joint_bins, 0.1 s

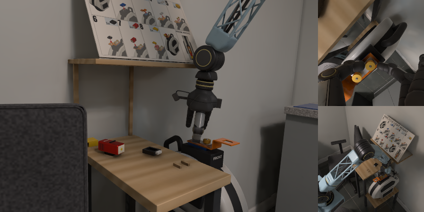R joints 30 43 18 107 -21 27 61, 702 -181 823, 11 1 -99, 49 -87 4, 29, tips 0 -27 158, 30 124 157, 0 25 160, -30 124 157. Torso joints 487. Base. Camera 307 559 1059, 60 -79 -15, -79 -61 3

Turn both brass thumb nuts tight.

128 128 128 128 128 128 128 37 128 132 128 128 128 128 128 126 128 128 128 128 128 128 128 128
